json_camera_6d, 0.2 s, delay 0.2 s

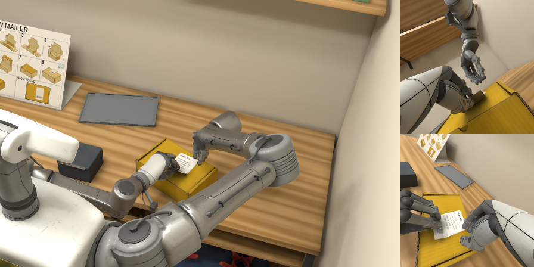R -4 83 1681, -21 82 53, -21 -57 79, 16, tips 16 35 134, 24 67 135, 7 67 135, -12 68 131. L -88 115 1673, 39 11 91, -43 90 8, 0, tips 17 -42 134, 25 -56 136, 6 -55 135, -11 -51 131. Base. Camera 2111, 6 -74 -67
{"right": {"position": [-0.004, 0.083, 1.681], "rotation": [-0.956, -0.055, -0.289, -0.208, -0.571, 0.795], "gripper": 0.016, "thumb": [0.016, 0.035, 0.134], "index": [0.024, 0.067, 0.135], "middle": [0.007, 0.067, 0.135], "ring": [-0.012, 0.068, 0.131]}, "left": {"position": [-0.088, 0.115, 1.673], "rotation": [0.812, 0.424, -0.401, -0.432, 0.899, 0.076], "gripper": 0.000, "thumb": [0.017, -0.042, 0.134], "index": [0.025, -0.056, 0.136], "middle": [0.006, -0.055, 0.135], "ring": [-0.011, -0.051, 0.131]}, "base": [0.000, 0.000, 0.000]}

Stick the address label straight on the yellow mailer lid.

{"right": {"position": [-0.009, 0.081, 1.687], "rotation": [-0.960, -0.036, -0.278, -0.209, -0.567, 0.797], "gripper": 0.016, "thumb": [0.016, 0.034, 0.134], "index": [0.024, 0.067, 0.135], "middle": [0.006, 0.066, 0.135], "ring": [-0.012, 0.068, 0.131]}, "left": {"position": [-0.092, 0.115, 1.673], "rotation": [0.761, 0.461, -0.456, -0.472, 0.876, 0.098], "gripper": 0.000, "thumb": [0.013, -0.050, 0.131], "index": [0.024, -0.051, 0.133], "middle": [0.006, -0.053, 0.134], "ring": [-0.011, -0.051, 0.130]}, "base": [0.000, 0.000, 0.000]}
